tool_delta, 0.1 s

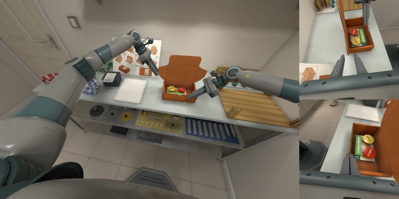R 265 491 459, -65 75 9, 14 0 99, 2. L 51 406 628, 57 82 -9, -14 -1 -99, 35. Base. Head 10 48. Camera 1394, 0 75 67, 100 0 0

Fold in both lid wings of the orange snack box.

R499500501500501500498 L543498554501500500500 B500500500 E501500
